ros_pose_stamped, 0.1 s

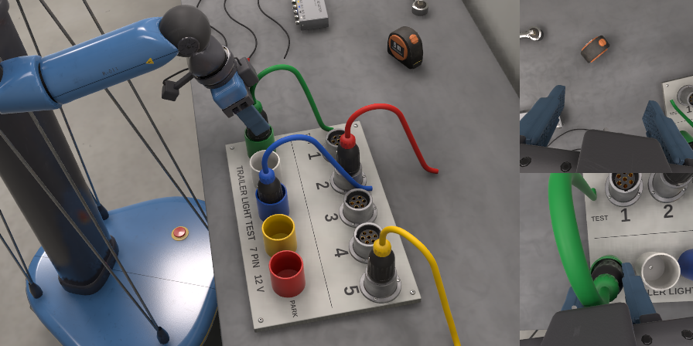R 426 -39 99, 33 19 -93, 49 -87 0, 37. L 571 233 239, 24 0 -97, 0 -100 0, 94. Base. Camera 737 -829 922, -25 61 -75, 96 26 -10
right_pose: {position: {x: 0.4260, y: -0.0390, z: 0.0989}, orientation: {x: -0.949, y: -0.249, z: -0.186, w: 0.050}}
right_gripper: {position: 0.0369}
left_pose: {position: {x: 0.5708, y: 0.2326, z: 0.2389}, orientation: {x: -0.993, y: 0.001, z: -0.121, w: 0.000}}
left_gripper: {position: 0.0940}
base: {forward: 0.0000, left: 0.0000, turn_left: 0.000}

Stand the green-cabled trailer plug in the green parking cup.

right_pose: {position: {x: 0.4253, y: -0.0385, z: 0.0836}, orientation: {x: -0.949, y: -0.249, z: -0.186, w: 0.050}}
right_gripper: {position: 0.0000}
left_pose: {position: {x: 0.5707, y: 0.2327, z: 0.2390}, orientation: {x: -0.993, y: 0.001, z: -0.121, w: 0.000}}
